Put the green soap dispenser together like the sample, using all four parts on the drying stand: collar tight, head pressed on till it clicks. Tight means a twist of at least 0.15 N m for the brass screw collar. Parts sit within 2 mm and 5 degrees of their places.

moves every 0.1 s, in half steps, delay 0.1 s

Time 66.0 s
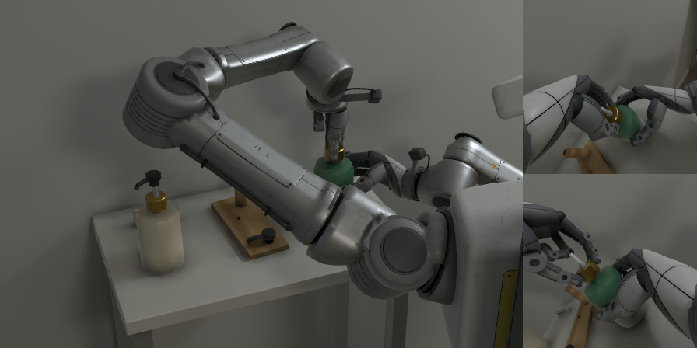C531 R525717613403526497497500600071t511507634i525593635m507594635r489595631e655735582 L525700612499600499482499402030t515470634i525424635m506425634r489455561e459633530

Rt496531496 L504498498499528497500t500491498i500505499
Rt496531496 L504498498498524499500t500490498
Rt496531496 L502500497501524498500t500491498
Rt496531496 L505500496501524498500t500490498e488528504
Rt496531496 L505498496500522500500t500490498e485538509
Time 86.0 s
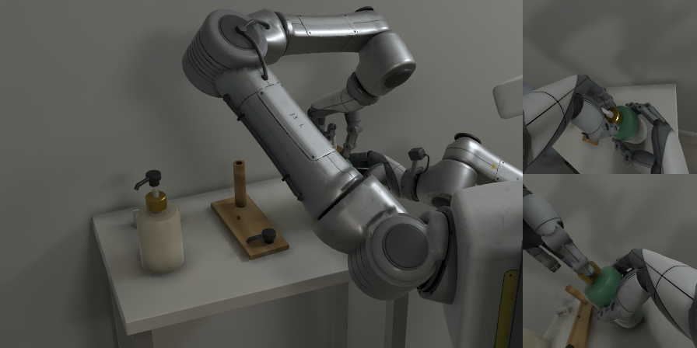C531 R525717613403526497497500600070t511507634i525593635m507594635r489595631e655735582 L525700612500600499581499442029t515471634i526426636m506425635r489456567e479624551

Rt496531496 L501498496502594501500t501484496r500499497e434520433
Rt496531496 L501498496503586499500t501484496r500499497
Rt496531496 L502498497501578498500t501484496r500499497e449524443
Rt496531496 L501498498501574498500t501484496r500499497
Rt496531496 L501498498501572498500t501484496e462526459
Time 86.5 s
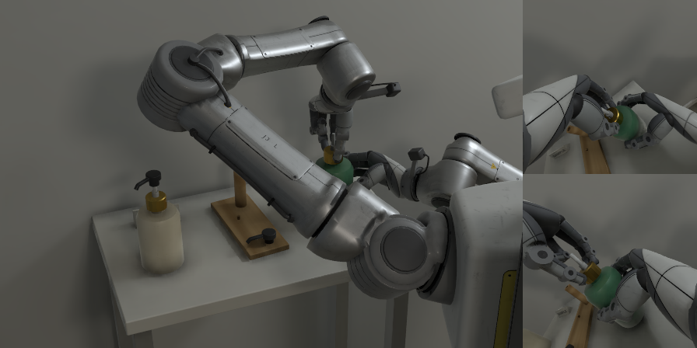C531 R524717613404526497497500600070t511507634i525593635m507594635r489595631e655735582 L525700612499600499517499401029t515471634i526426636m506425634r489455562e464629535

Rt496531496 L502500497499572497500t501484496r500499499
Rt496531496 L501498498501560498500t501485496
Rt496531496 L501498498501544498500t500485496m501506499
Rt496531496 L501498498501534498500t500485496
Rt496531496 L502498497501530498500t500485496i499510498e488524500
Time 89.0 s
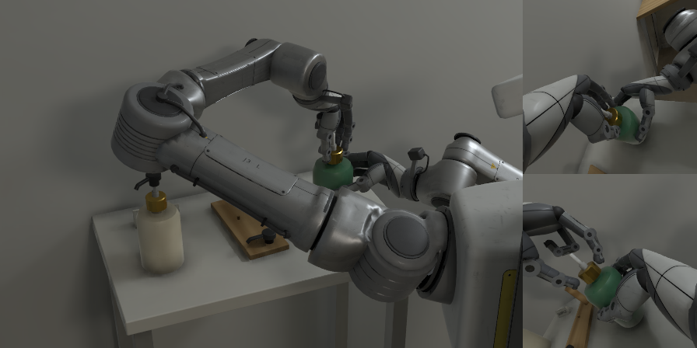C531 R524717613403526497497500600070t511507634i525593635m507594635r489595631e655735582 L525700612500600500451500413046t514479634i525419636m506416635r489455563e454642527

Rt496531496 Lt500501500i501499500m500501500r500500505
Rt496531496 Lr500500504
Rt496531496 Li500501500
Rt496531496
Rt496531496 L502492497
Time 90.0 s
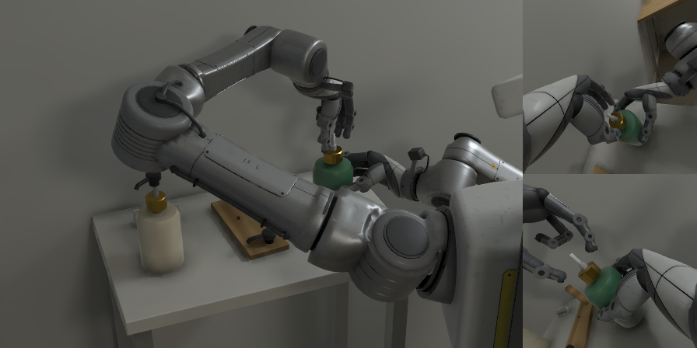C531 R524717613403526497497500600070t511507634i525593635m507594635r489595631e655735582 L525692612500600500451500413050t513482634i525416636m507416635r489457571e454641527

Rt496531496 L504476498500498500500
Rt496531496i500484499 L502488497
Rt496531496 L502496497
Rt496531496
Rt496531496
Rt496531496
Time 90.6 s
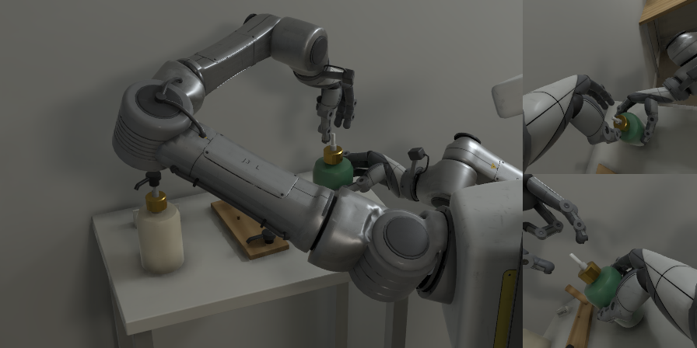C531 R524717613403526497497500600070t511507634i526593636m507594635r489595631e655735582 L525689612500600500452500413050t513482634i525416636m507416635r489457571e454641527

Rt496531496
Rt496531496 Lt499503501i499496501m500505498
Rt496531496 Lt498512502i497487502m499522487
Rt497531496 Lt497521500i495478500m499534465
Rt497531496 Lt496522498i494479498m500528456
Rt497531496 Lt498516497i494486497m501514466
Rt497531496 Lm501503482
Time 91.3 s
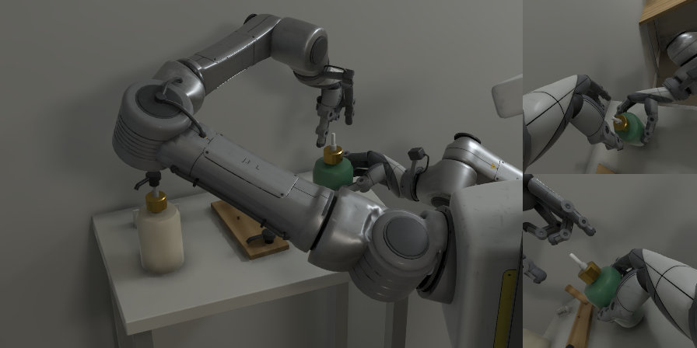C531 R524717613404526497497500600070t511507634i526593636m507594635r489595631e655735582 L525689612500600500452500413064t510502635i520394636m506450600r489457571e454641527

Rt497531496 Lm501500491
Rt497531496
Rt497531496 L501496498t501495501i500501501m500500498
Rt497531496 L498488499500494500500t501492501i500505501
Rt497531496 L498478499500486500500t502489501i500508501
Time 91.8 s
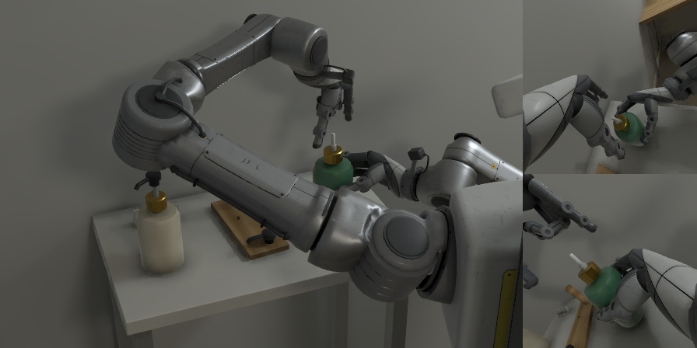C531 R524717613404526497497500600070t511507634i526593636m507594635r489595631e655735582 L525689612500600500452500413072t509509633i517388634m507453580r489457571e454641527

Rt497531496 L495474492501474498500t502490500i500508500e504486491
Rt497531496 L490478486501468496500t502490500i500505499e499486480
Rt497531496i498484499 L481486478503464492500t502490500e492496468
Rt497531496 L475496472503464492500t502489500i500505499e485506464
Rt497531496 L472502470503464492500t502489500i500507499e484512463
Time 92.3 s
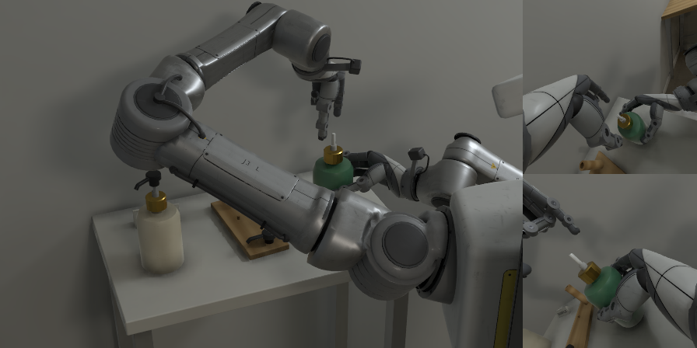C531 R524717613403526497497500600070t511507634i526593636m507594635r489595631e655735582 L522684610503600501473502404048t512492634i517402636m507453580r489457571e453639523

Rt497531496 L474502471503464492500t502490500i500510500e484514466
Rt497531496 L474506471504464491500t501491500i499510500
Rt497531496 L474508471505464492500t500499500i499511500
Rt497531496 L472512470503464492500t500501500i500506500
Rt497531496 L475516469503464492500t500501500i500505500
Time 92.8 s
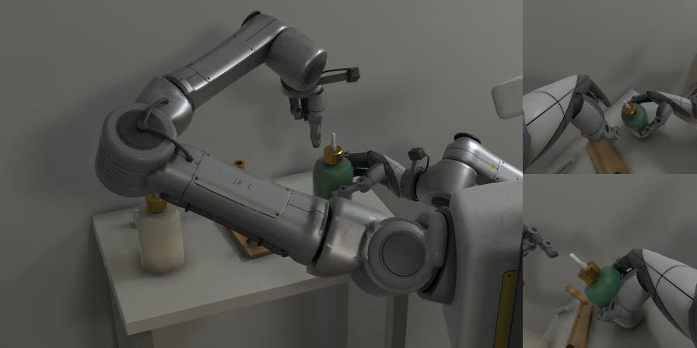C531 R524717613404526497497500600070t511507634i525593636m507594635r489595631e655735582 L514686602512599508509507401027t514479634i516417635m507453580r489457571e448645511

Rt497531496 L475520469503464492500t500499500i500504500
Rt497531496 L474524471503466492500t500497500
Rt497531496 L472528470503466492500t500497500i500504500
Rt497531496 L473534468503464492500t500490498i501510498m500500497r500499498
Rt497531496 L475536469503464492500t500499500i500501500m500499500r500500501
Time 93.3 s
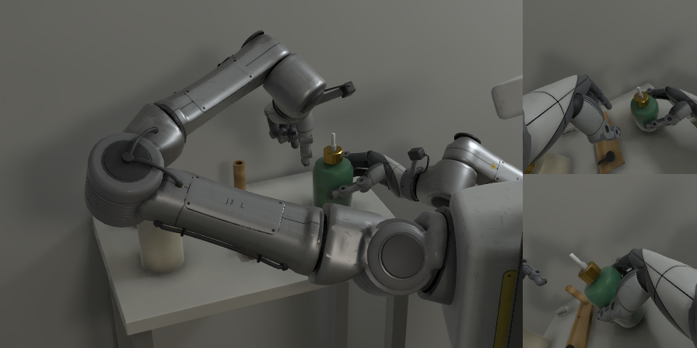C531 R524717613403526497497500600070t511507634i525593636m507594635r489595631e655735582 L508692596516598515537508407024t514477634i516422635m507453580r489457571e445651505

Rt497531496 L474536471503464492500m500500501r500500501
Rt497531496 L474536471503464492500m500500502
Rt497531496 L475538469503464492500
Rt497531496 L475538469503464492500i500499500e497510483
Rt497531496 L475538469503464492500e498506484
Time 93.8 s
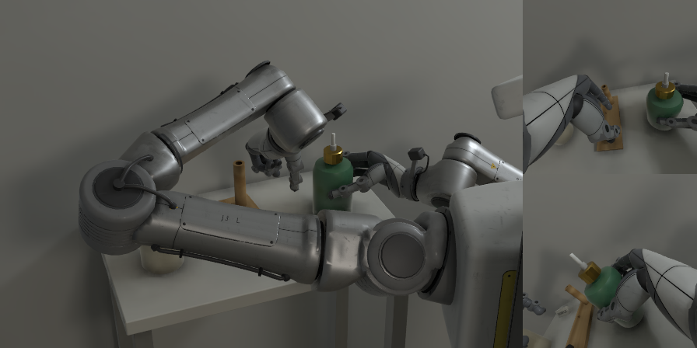C531 R524717613404526497497500600070t511507634i525593636m507594635r489595631e655735582 L500702589518595523566506425022t514476634i516423635m507453580r489457572e443658500

Rt497531496 L475538469503464492500
Rt497531496 L475538472503464492500
Rt497531496 L477536473503468492500
Rt497531496 L482532476502474494500
Rt497531496 L489528483501484496500
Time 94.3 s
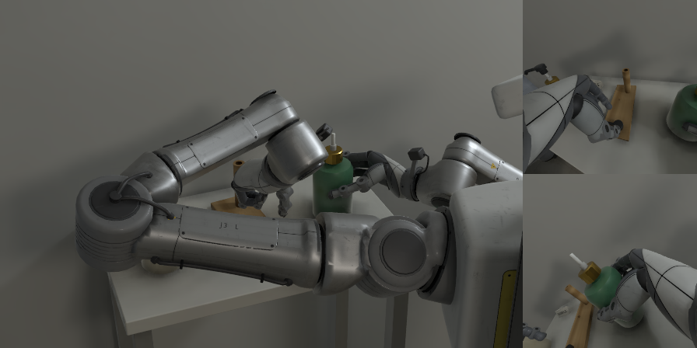C531 R524717613403526497497500600070t511507634i525593636m507594635r489595631e655735582 L493712582517593532586501449022t514476634i516422635m507453580r489457572e442662495

Rt497531496 L497522493
Rt497531496 L502512497
Rt497531496 L502504497499500502500
Rt497531496
Rt497531496
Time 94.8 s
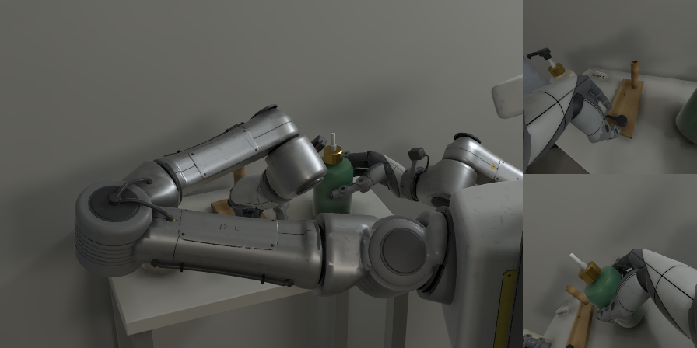C531 R524717613404526497497500600070t511507634i525593636m507594635r489595631e655735582 L492718580517593533589500455022t514476634i516422635m507453580r489457572e442662495

Rt497531496 L503498499
Rt497531496 L503506507
Rt497531496 L505518515
Rt497531496 L506528520
Rt497531496 L506530520
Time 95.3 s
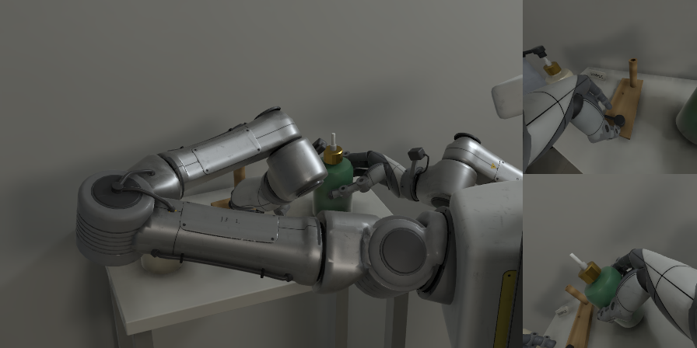C531 R524717613404526497497500600070t511507634i525593636m507594635r489595631e655735582 L492721583517593533589500455022t514476634i516422635m507453580r489457572e442660498

Rt497531496 L506528513
Rt497531496 L504524505t500498500i500502500
Rt497531496 L503516499t501495500i500505500
Rt497531496 L502508497i500505500
Rt497531496 Lt501496500i500505500
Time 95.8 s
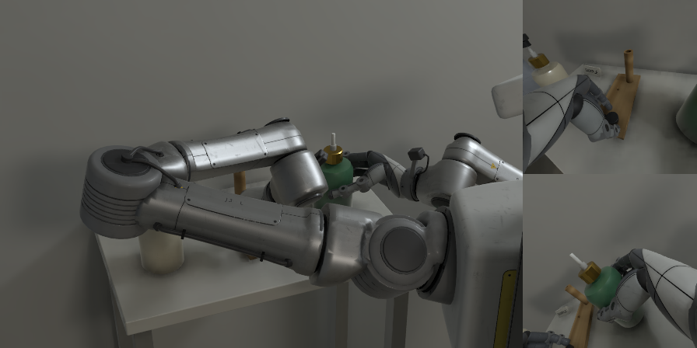C531 R524717613403526497497500600070t511507634i525593636m507594635r489595631e655735582 L493727585517593533589500455018t515473634i517425636m507453580r489457572e444654505

Rt497531496 Lt501497500i500505500
Rt497531496 Lt501497500i500505500
Rt497531496 Lt501497500i500505500
Rt497531496 Lt500499500i500502499
Rt497531496i499484498 Lt501493498i501508497m500500499r500500498
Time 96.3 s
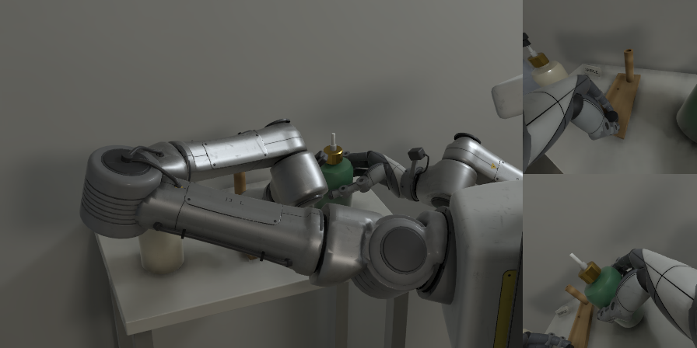C531 R524717613403526497497500600070t511507634i525593636m507594635r489595631e655735582 L493728585517593533589500455012t515470634i517430636m507453580r489457572e444654505

Rt497531496 Lt501487496i502513495m500500496r500500497
Rt497531496 Lt501483495i502516495r500500497
Rt497531496 Lt501483495m500500497r500500497
Rt497531496 Lt501484496m500500497r500500497
Rt497531496 Lt501484495m500500497r500500497
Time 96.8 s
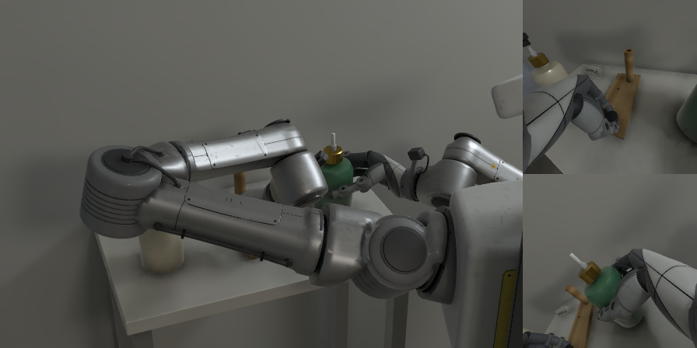C531 R524717613404526497497500600070t511507634i525593635m507594635r489595631e655735582 L493728585517593533589500455010t515469634i517432635m507453576r489456568e444654505

Rt497531496 L501496498t501484495m500500497r500500497
Rt497531496 L501482498t501484495m500500497r500499497
Rt497531496 L504462498t501484495m500500497r500499497
Rt497531496 L511440505500496500500t501484495m500500497r500499497
Rt497531496 L520424513500492500500t501484495m500500497r500499498
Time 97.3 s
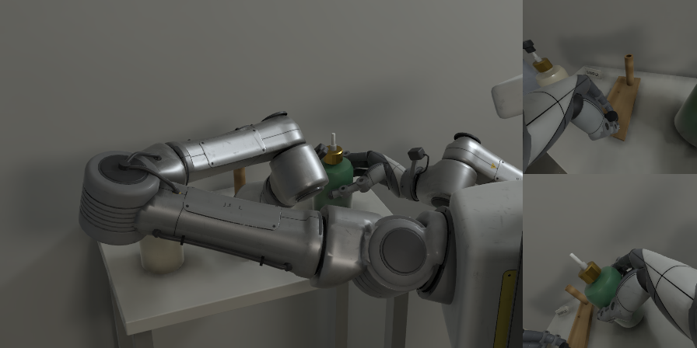C531 R524717613404526497497500600070t511507634i525593635m507594635r489595631e655735582 L493723585517593533590500456010t515469634i516432635m507453571r489455563e444655503

Rt497531496 L536412526500484500500t501485496m500499497
Rt497531496 L548406536500480500500t501485496r500498499
Rt497531496 L556402542500478500500t501485496m500499499
Rt497531496 L558402543500476500500t501484495e567408580
Rt497531496 L558402543500474500500t501484495e572416576
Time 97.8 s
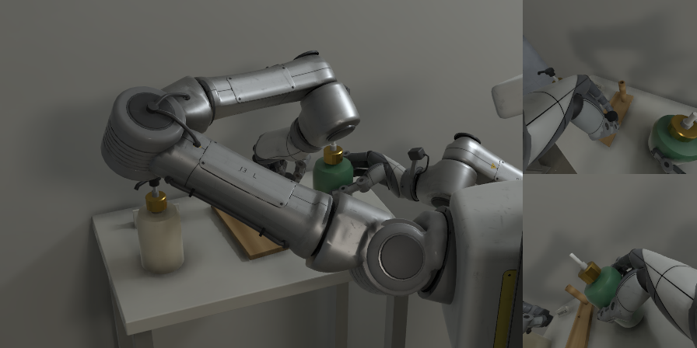C531 R524717613404526497497500600070t511507634i525593635m507594635r489595631e655735582 L503700594511593536596500471011t515469634i516432635m507452568r489453560e452639518

Rt497531496 L559410546500474500500t501484495
Rt497531496 L568426554500472500500t501484496
Rt497531496 L576446559502468501500t501485496
Rt497531496 L570472553502472501500t501485496
Rt497531496 L555494541502478501500t501484495e575478564
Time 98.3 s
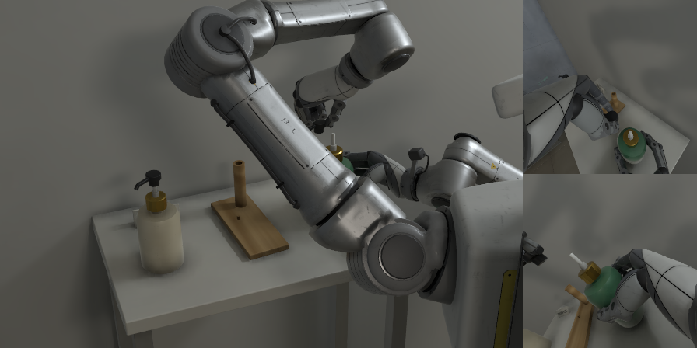C531 R524717613403526497497500600070t511507634i525593635m507594635r489595631e655735582 L519681608501593537600500497011t515469634i516432635m507452568r489453560e475618537

Rt497531496 L527508520500488500500t500484495e538500541
Rt497531496 L508514505501496498500t500484495e510508521
Rt497531496 Lt500484495e499506509
Rt497531496 L501502496t500484495
Rt497531496 Lt500485495
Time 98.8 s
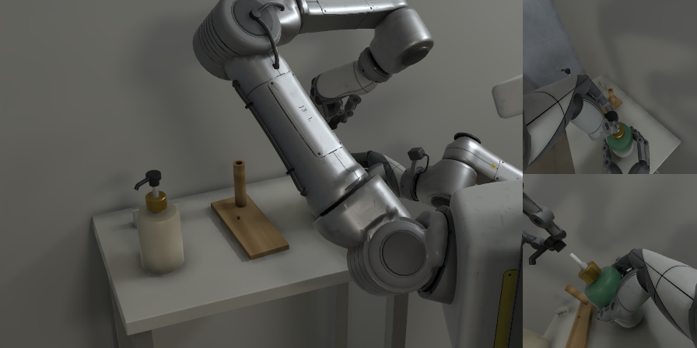C531 R524717613404526497497500600070t511507634i525593635m507594635r489595631e655735582 L524683612498593537600500505010t515468634i516432635m507452568r489453560e484616547

Rt497531496 Lt500485495
Rt497531496 L503500499t500484495
Rt497531496 L506506499t500484496e502508511
Rt497531496 L506510499t500484496e499514516
Rt497531496 L506510499t500484496e499514516
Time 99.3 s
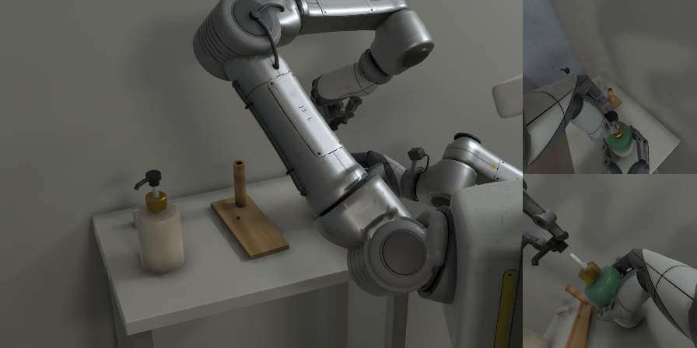C531 R524717613404526497497500600070t511507634i526593635m507594635r489595631e655735582 L524684612499593537600500505011t515469634i516432635m507452568r489453560e484616547

Rt497531496 L504508498t500484495e500510512
Rt497531496 Lt500484495
Rt497531496 Lt500484495
Rt497531496 Lt500485495
Rt497531496 Lt500485495
Rt497531496 Lt500484495
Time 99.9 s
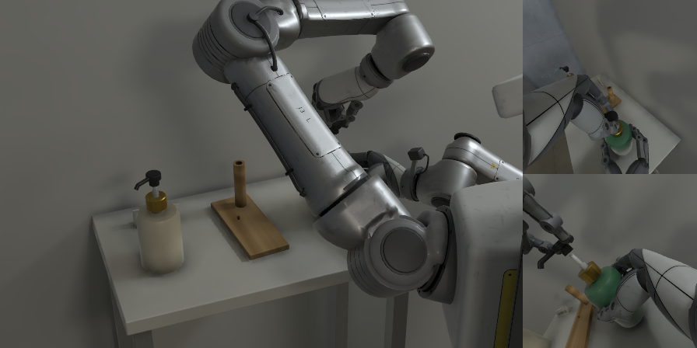C531 R524717613404526497497500600070t511507634i525593635m507594635r489595631e655735582 L525686612499593537600500505011t515469633i516432635m507452568r489453560e484618549

Rt497531496 L499500497t500484496
Rt497531496 Lt500484496
Rt497531496 L501504496t500484496
Rt497531496 L502508497t500484495
Rt497531496 Lt500484495
Rt497531496 Lt500484495
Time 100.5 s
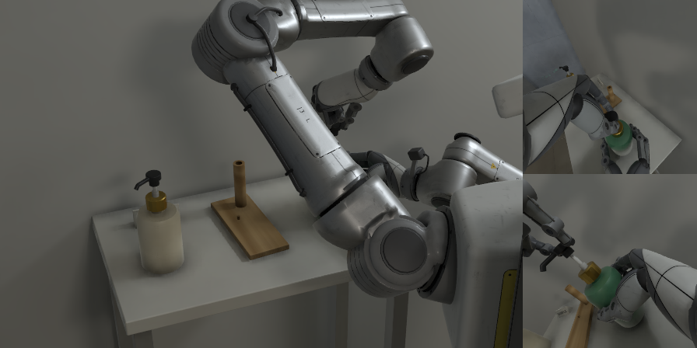C531 R524717613404526497497500600070t511507634i525593635m507594635r489595631e655735582 L524687612499593537600500505011t515469634i516432635m507452568r489453560e484618549

Rt497531496 Lt500484495
Rt497531496 Lt500484495
Rt497531496 L501502498t499484495
Rt497531496 L501506498t499484495
Rt497531496 L502510497t499484495
Rt497531496 L504512498t499485495e501512513
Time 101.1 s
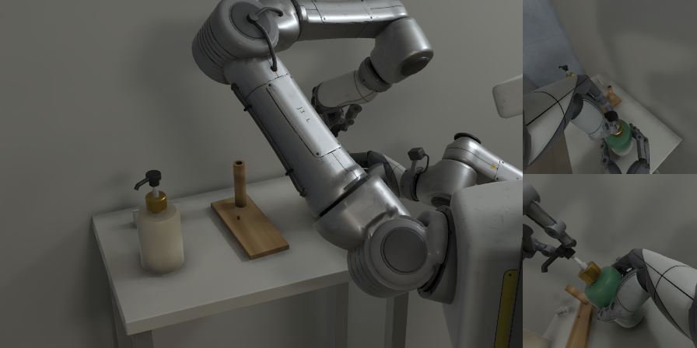C531 R524717613404526497497500600070t511507634i525593635m507594635r489595631e655735582 L524688612499593537600500505011t515469633i516432635m507452568r489453560e484618549

Rt497531496 L503514499t499485496e500514514
Rt497531496 L501514498t499485496e500512512
Rt497531496 L501512498t499485496
Rt497531496 L501510498t499485496
Rt497531496 Lt499485496
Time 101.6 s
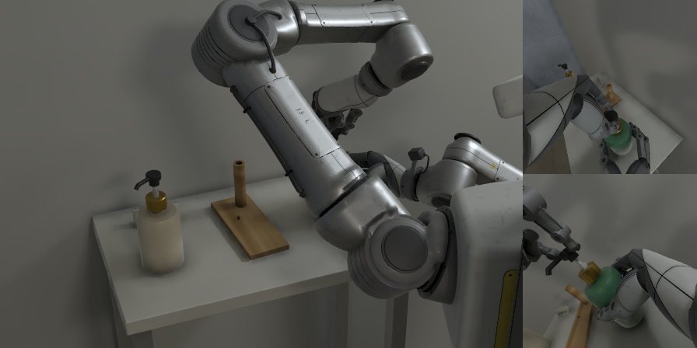C531 R524717612404526497497500600070t511507634i525593635m507594635r489595631e655735582 L524689612499593538600500505011t515469633i516432635m507452568r489453560e483620551

Rt497531496 L501502498t499485496
Rt497531496 L501496498t499485496
Rt497531496 L501494498t499484496
Rt497531496 L501492498t499484495
Rt497531496 L504492498t499484495
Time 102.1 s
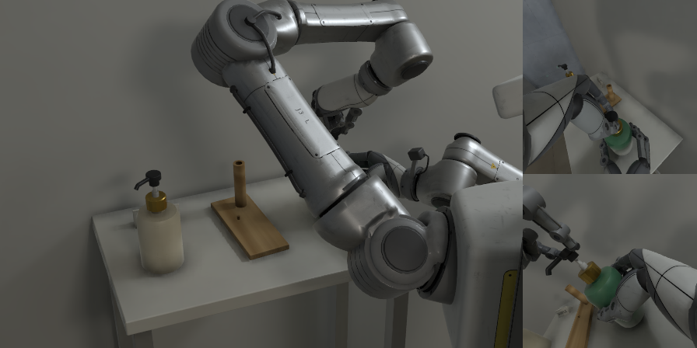C531 R524717613404526497497500600070t511507634i525593635m507594635r489595631e655735582 L524689612499593537600500504011t515469634i517432635m507452568r489453560e483620550

Rt497531496 Lt499484495
Rt497531496 L502494497t499484495
Rt497531496 Lt499484495
Rt497531496 L502498497t499484495
Rt497531496 Lt499484495
Rt497531496 Lt499484495
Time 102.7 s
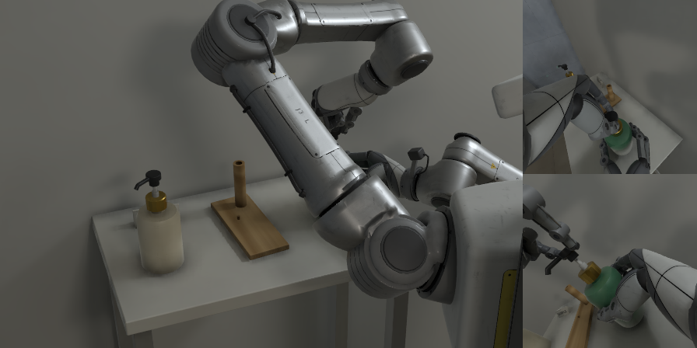C531 R524717613404526497497500600070t511507634i526593635m507594635r489595631e655735582 L524689612499593537600500505011t515469633i516432635m507452568r489453560e483620550

Rt497531496 Lt499484495
Rt497526497i499487499m499492499r500496500 Lt498487496i502513496
Rt498511500i500494500m500497500r500498500 L502496497t499494499i501506499
Rt500499500i500501500m501500500r500501500 L502494497t500501500i500499500
Rm500501500
Ri500501500m500501500r500501500
Rt500500501m500501500r500501500 Lt500501500i500499500
Rt500498500i500502500m500502500r500503500 Lt500502500i500498500
Rt499495500i500507500m500506500r500506500 Lt499506500i500493500m500500502r500501502
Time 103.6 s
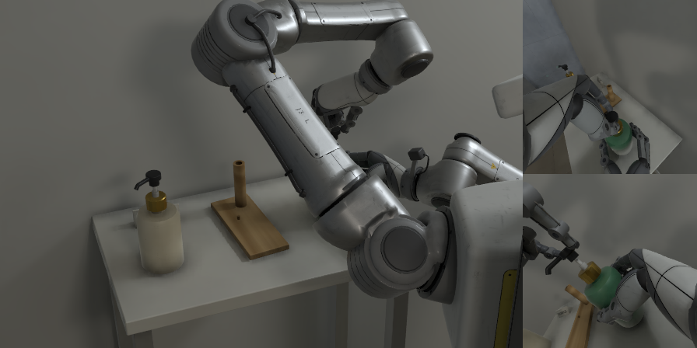C531 R524717613403526497497500600075t511504634i526595635m507596635r489597631e655735582 L524688612499593537600500505014t515471634i516429635m507452568r489453560e483620550

Rt499492499i499511500m500508500r500508500 Lt499507500i500491500m500501506r500502506
Rt498490500m500510500r500509500 Li500493500m500501506r500503507
Rt498490499i499507501m499510500r500510500 Lm500500507r500502507
Ri500507500m499508500 Lm500500506r500501505
Lm500500505
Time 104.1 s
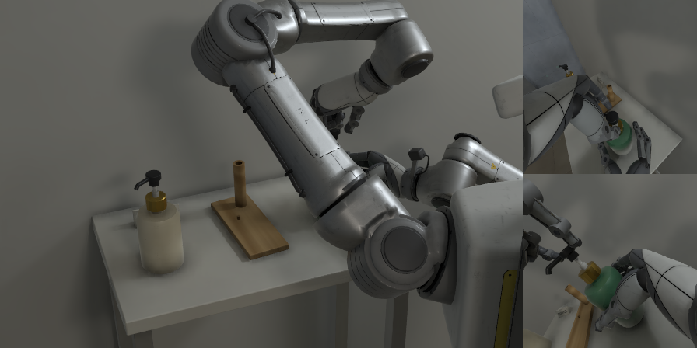C531 R524717613403526497497500600102t509491633i525610636m507610636r489611631e655735582 L524688612499593537600500505025t514478634i516420635m507452576r489456569e483620550

hold
Lr500500501
Lm499500501
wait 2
L501496498
R511494498 L501488498
R524492499 L502474497
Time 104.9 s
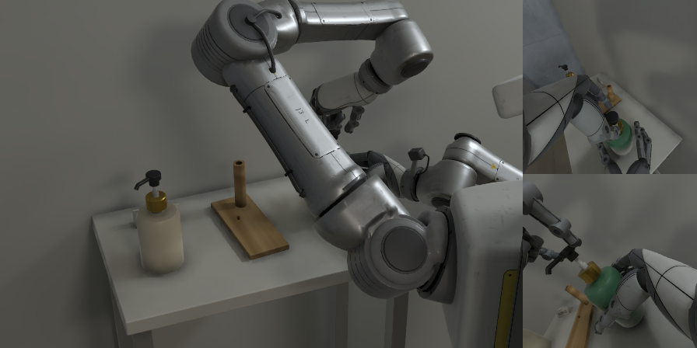C531 R525717613403526497497500600104t509490633i525612635m506613636r489612631e655735582 L524688612499593537600500504026t514478634i517420635m506453580r489456571e483620550

R543488500 L501456496
R558482499 L495438492
R574474500 L483424486e484492470
R584466500 L470416480e474496464
R579462499 L465420477e474498464
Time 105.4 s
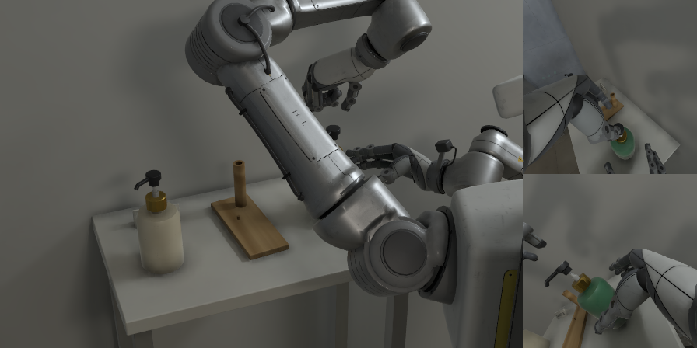C531 R539713613403526498498500600104t509490633i525612635m506613636r489613631e666733582 L522674611499593537600500504026t514478634i517420635m506453580r489456571e481617545

R566460498 L468430479e482492465
R549466498 L477448485e495486468
R533474500 L485464490e501488477
R517486499 L494480494
R507492500
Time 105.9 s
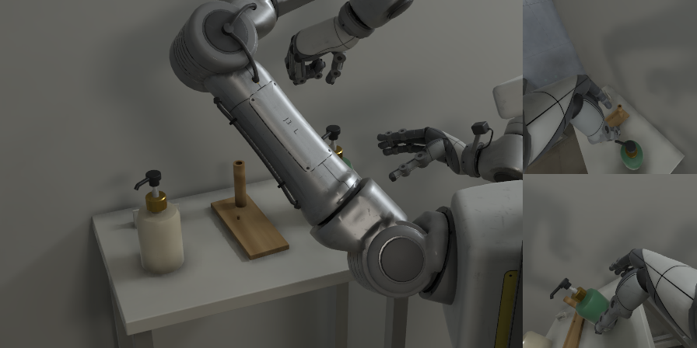C531 R552705613403526498498500600104t509490633i525612635m506613636r489613631e680727583 L515660607499593537600499504026t514478634i517420635m506453580r489456571e476615535

hold
hold
L502498497
hold
hold
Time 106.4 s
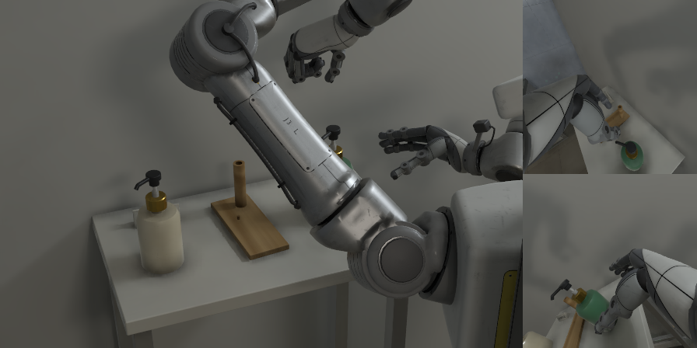C531 R552704613403526497497500600104t509490633i525612635m506613636r489613631e681727583 L515660607499593537600500505026t514478634i517420635m506453580r489456571e476615534

hold
hold
hold
hold
hold
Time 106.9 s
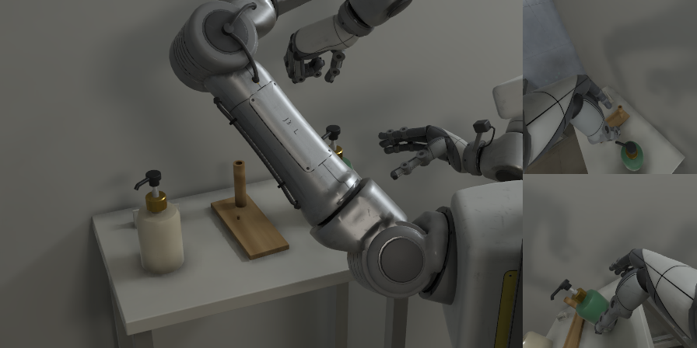C531 R552705613403526497497500600104t509490633i525612635m506613636r489613631e681727583 L515660607499593537600500505026t514478634i517420635m506453580r489456571e476615534

done
